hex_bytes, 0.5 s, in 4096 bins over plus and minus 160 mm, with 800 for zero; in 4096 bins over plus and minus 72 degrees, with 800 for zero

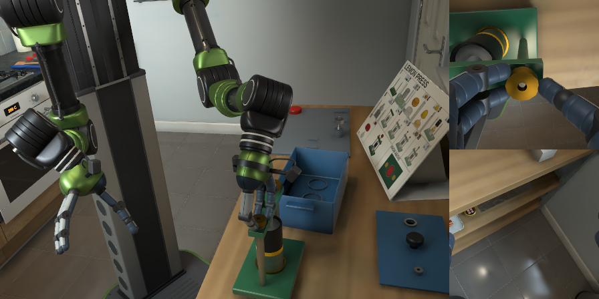R -288 494 621, 29 71 -64, -68 -32 -66, 126, tips 0 -75 146, 12 74 147, -12 74 147. L 18 506 652, 0 100 0, -47 0 -88, 24, tips 0 21 144, 12 -20 146, -12 -19 146. Base. Camera 707, -4 47 88, 100 9 0

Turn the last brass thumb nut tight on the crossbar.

80080080080080080000080080080080080080080080080080E80D7FF8038045F0D8E80080C80E800814802800807809800800800
